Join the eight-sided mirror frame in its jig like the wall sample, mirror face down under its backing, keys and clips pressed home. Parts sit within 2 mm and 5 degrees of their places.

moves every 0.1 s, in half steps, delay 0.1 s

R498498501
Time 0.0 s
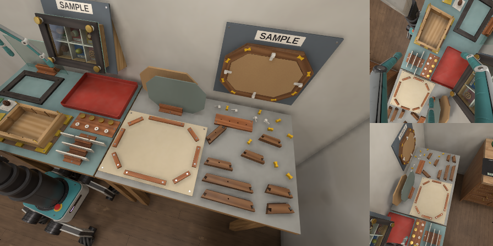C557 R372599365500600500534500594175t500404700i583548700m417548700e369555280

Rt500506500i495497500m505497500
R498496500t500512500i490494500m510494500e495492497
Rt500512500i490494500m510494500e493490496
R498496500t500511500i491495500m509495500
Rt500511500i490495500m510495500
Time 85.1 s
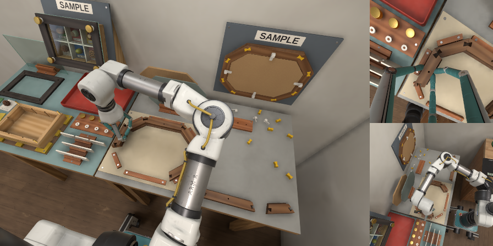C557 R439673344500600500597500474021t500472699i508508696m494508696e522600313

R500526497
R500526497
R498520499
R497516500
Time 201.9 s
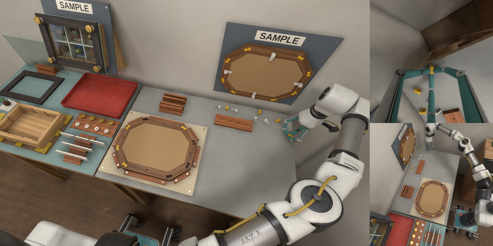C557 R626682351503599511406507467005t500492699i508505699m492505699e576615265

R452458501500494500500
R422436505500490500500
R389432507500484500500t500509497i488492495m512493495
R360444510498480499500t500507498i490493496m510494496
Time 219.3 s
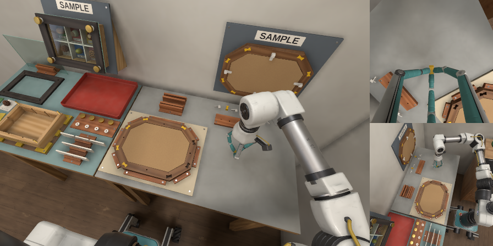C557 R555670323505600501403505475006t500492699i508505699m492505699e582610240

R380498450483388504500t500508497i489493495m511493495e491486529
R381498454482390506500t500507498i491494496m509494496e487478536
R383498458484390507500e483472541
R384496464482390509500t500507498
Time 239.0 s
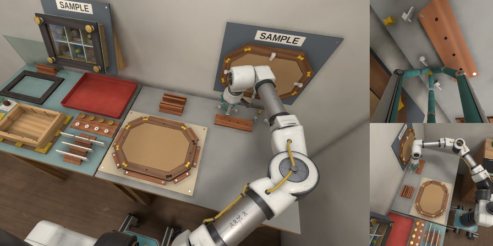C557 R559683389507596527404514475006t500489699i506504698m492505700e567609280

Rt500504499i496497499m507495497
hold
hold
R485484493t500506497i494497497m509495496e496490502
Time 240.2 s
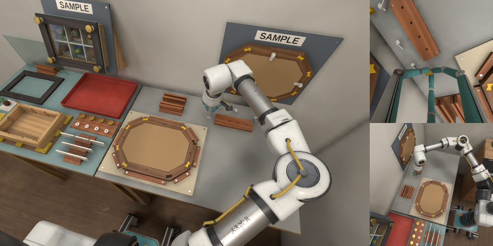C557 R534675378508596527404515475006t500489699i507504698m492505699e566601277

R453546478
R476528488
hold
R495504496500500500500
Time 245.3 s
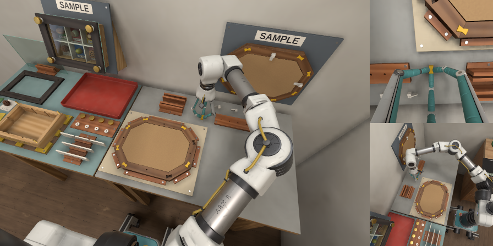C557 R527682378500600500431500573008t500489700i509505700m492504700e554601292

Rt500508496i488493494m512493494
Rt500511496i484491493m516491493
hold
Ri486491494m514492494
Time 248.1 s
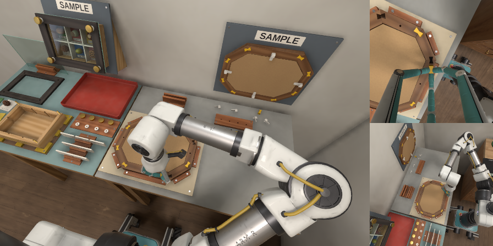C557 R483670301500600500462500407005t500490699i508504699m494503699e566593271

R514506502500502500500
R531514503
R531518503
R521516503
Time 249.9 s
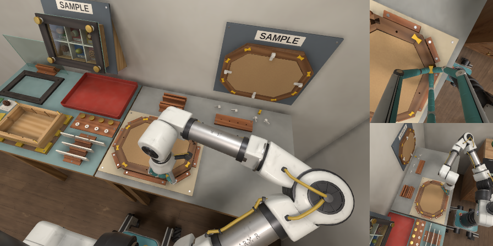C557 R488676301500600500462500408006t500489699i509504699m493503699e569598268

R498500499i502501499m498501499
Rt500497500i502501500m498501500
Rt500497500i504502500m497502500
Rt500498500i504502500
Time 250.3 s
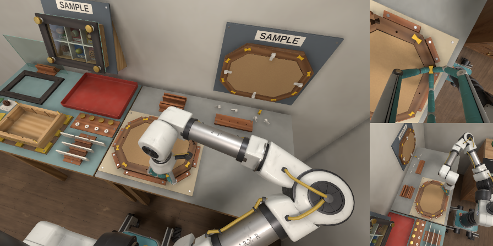C557 R488676301500600500462500408011t500486699i510505699m491505699e570598268

Ri504502500m497502500
Rt500501500
R497492497i500500501m498501500
R497480497i499500500m499500500
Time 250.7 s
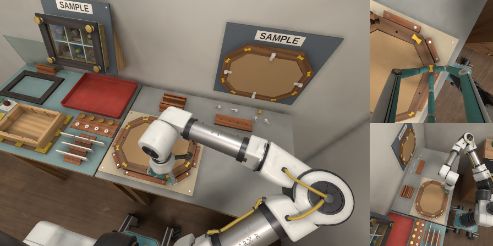C557 R488676301500600500462500408017t500485699i514507699m488506699e570598268

R497466500i499500500m498501500
R497454500t500499500i500501500e497482485
R498456499e500486484
R497470497
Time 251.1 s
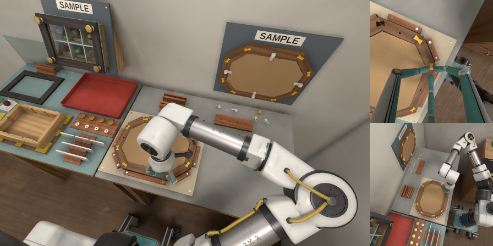C557 R488671301500600500462500408018t500485699i513508699m486507699e569597267

Rm499501500
hold
hold
hold
R506498505503502497500t500504500i496498500m503498500
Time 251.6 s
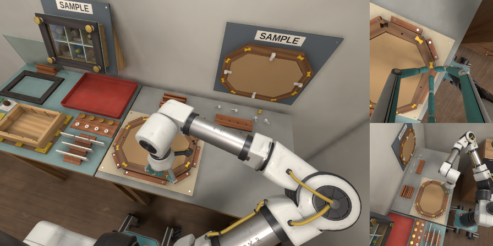C557 R488668301500600500462500408020t500484699i514508699m485508699e569595266

R520498514507502495500
R544498532512502492500i496498500m503498500
R566498549520502488500t500504500i496497500m503498500
R590498567527502484500i496497500m503498500
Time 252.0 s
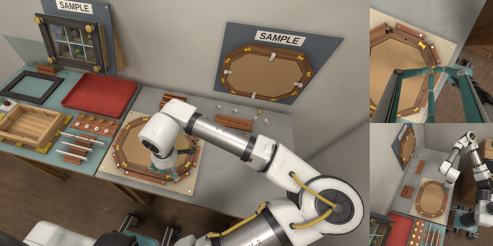C557 R492668305502600504461504408012t500488699i510506699m488506699e570596265

R608498579534504482500t500504500i496497500m503498500e536530436
R620498587535504480500t500504500i496498500m504498500e536534433
R625498591538504480500i496498500e534538432
R625498591538504480500t500504500m504499500e533540434
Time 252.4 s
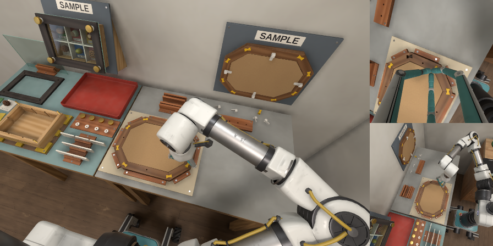C557 R510668318512597521460524411002t500493699i505503700m493504699e575600256

R625498591539504478500t500504500m504498500
R626498592539506478500m504498500
R626500592539506478500t500502499i497498498m502499499
R628502593539504478500t500505498i492495497m506496497
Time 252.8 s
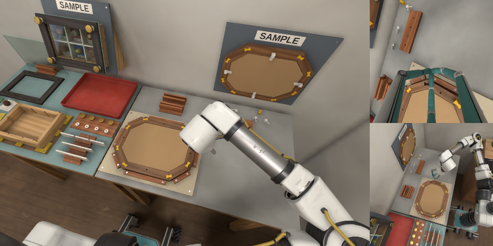C557 R531668335522589540462545419000t500495700i505503700m494504700e580606247

R626502592539504478500e520544449
R626502592541504480500
R626502592541504480500m506497498
R628502593540504481500
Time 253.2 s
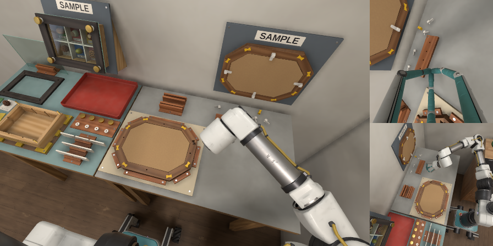C557 R553668351533576556466565432000t500495700i504503700m494503699e583613240

R627504595540502481500
R625502594540502481500
R621506590540502481500e505528494
R606516580534502485500e502520507
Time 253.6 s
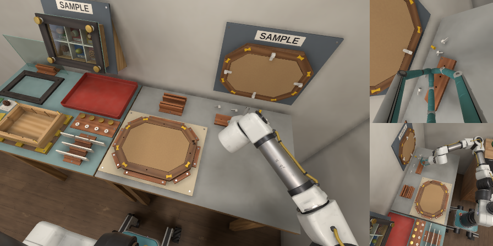C557 R574668367540559570472581448000t500495700i504503700m494503699e584619236

R586526566529500485500
R558532547521500491500
R535532527514500493500
R515520513
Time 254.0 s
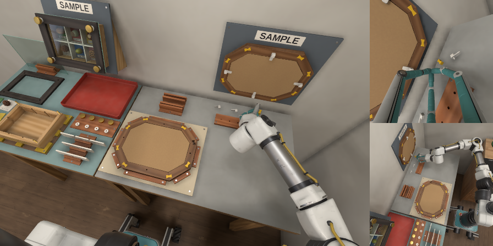C557 R588671377545545577478589460000t500495700i504503700m494503699e584622237

R505510504
Ri493496497
hold
hold
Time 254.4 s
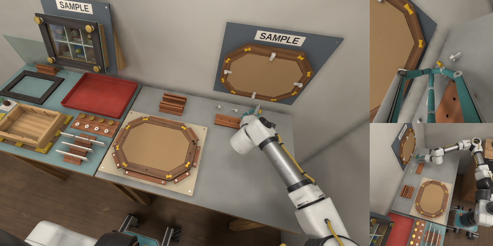C557 R590673379545543578479590463000t500495700i504503700m494503700e584623238

R524502502
R550506506
R555510513t500504498
R541512519
R527514531e497496529
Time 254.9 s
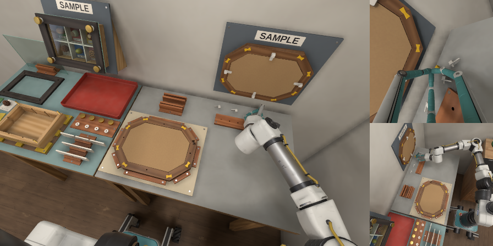C557 R596674379545543578479590462000t500495699i504503700m494503700e585624238

R523518538e493490542
R520518535e493496542
R514514530e494498535
R509508518
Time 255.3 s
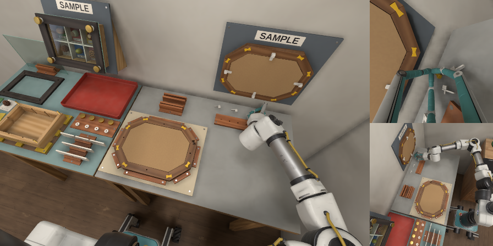C557 R600677385545543578479590462000t500494699i504503700m494503699e584623242

hold
hold
Ri494497497
hold
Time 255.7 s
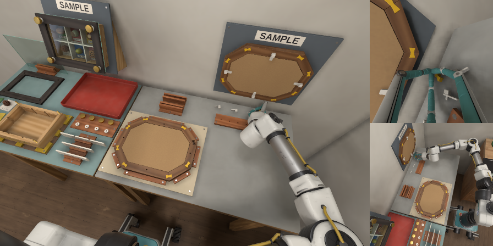C557 R602679387545543578479590462000t500495699i504503700m494503699e584623245

hold
hold
hold
hold
R497494497
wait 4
R498500499
R498502499
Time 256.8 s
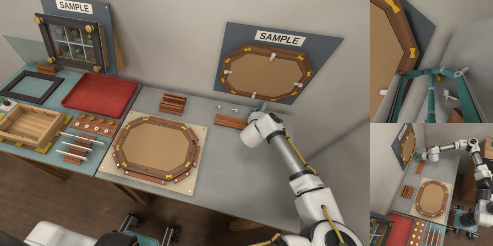C557 R601678387545543578479590462000t500495699i504503700m494503699e584623245

R498506499
hold
R496502499
Rt500503499
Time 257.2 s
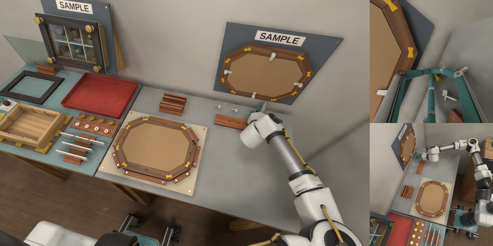C557 R602680387545543578479590462000t500495699i504503700m494503699e584623245

hold
hold
R498500499
R498500499
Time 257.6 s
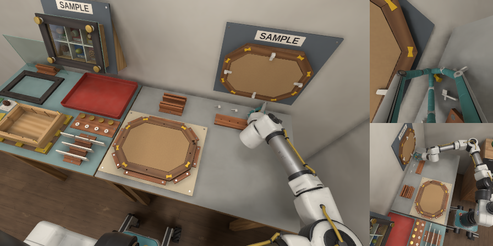C557 R601680387545543578479590462000t500494699i504503700m494503699e584623245

R498500499
hold
hold
hold
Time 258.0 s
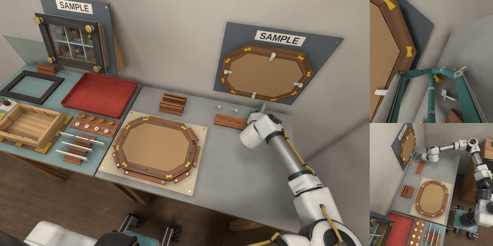C557 R602680387545543578479590462000t500494699i504503700m494503699e584623245

hold
hold
R497498497
R497500497
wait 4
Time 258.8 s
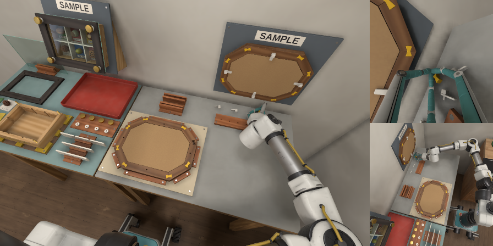C557 R601681387545543578479590462000t500494699i504503700m494503699e584623245

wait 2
R498498496497500503500
R496498489492500506500
R496494480481500513500
R493492471473500516500
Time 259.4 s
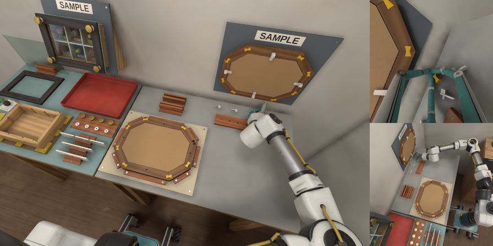C557 R601681387544546577477589460000t500494699i504503700m494503699e584623245

R489490464476500513500
R485490459
R484494454e506502465
R483496452e507506458
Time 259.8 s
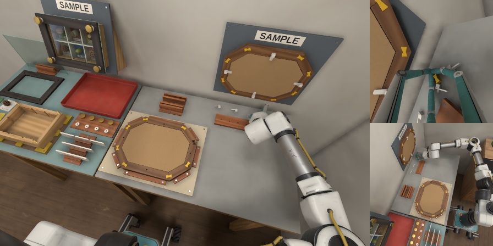C557 R600681381541557571472582450000t500494699i504503700m494503699e584621243

R485496450
R486496451
R486496451
R485496453
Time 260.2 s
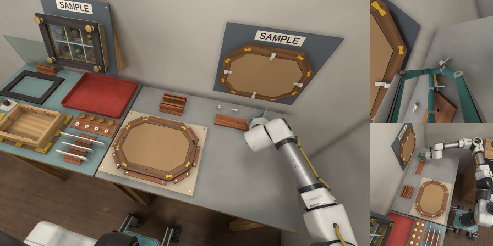C557 R598681373541558571471582450000t500494699i504503700m494502699e585622236

R485498453
R485498456
R489498464
R491498474
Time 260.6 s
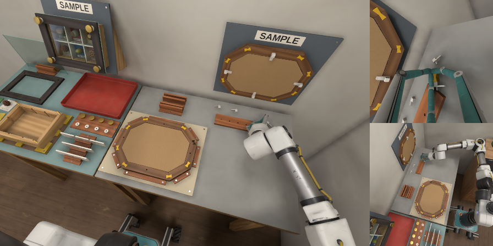C557 R596681366541558571471582450000t500494699i504503700m494502699e585625229

hold
R497498492
hold
hold
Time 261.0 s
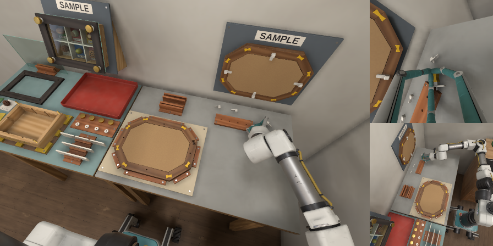C557 R595681364541558571471582450000t500494699i504503700m494502699e585627226

hold
hold
R497494497t500502498i496499498m505499498
R497490497t500496499i502502499m499502499
R497484497t500489500i510507500m493505500
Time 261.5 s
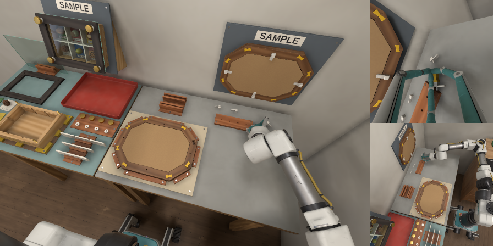C557 R595681363541558570471581450000t500494699i504503700m494502699e585627225

R497480500t500488501i511508501m491506501
R497478500i509506501m492505501
R493476496i504502500
R473472482i501500500
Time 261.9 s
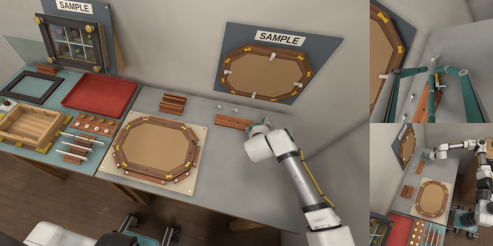C557 R595679363541558570471581450022t500482699i515510700m486508700e585627225

R452468467i500499500
R435468453t500501500
R431474449
R447484460i499499500
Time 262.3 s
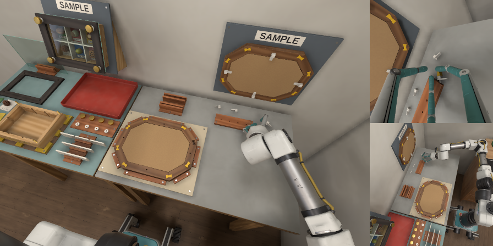C557 R590675360541558571471582450024t500481699i516510700m485509700e585627222

hold
R487494491
hold
hold
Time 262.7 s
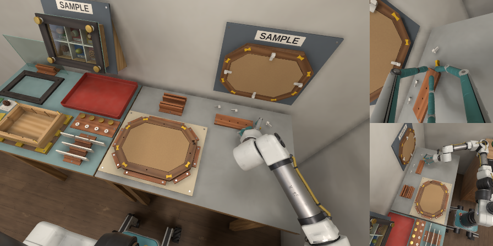C557 R584673355541558571471582450023t500482699i515509700m485509700e585628220

hold
hold
R502496501493498502500
R505494504485496505500
R511492509468494510500e500470540
